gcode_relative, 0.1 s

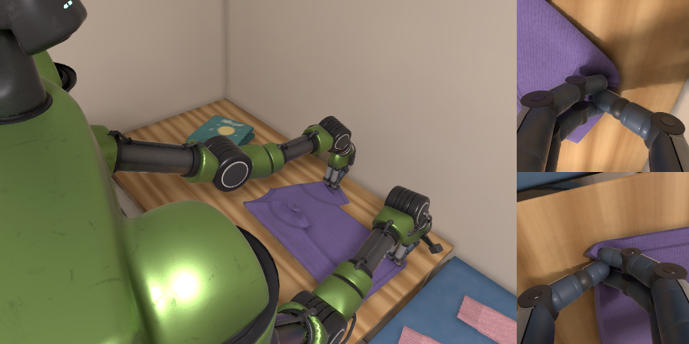R 733 -157 15, 0 0 -100, -99 11 0, 0, tips 0 -3 140, 12 5 143, -12 5 143. L 825 146 15, 0 0 -100, 100 7 0, 0, tips 0 0 139, 12 -5 144, -12 -1 143. Base. Camera -9 -394 819, 53 57 -63, 76 -65 5

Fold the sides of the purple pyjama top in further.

T1 G91 G1 X-1.1 Y0.7 Z1.0
T2 G91 G1 X-2.9 Y-0.4 Z3.5
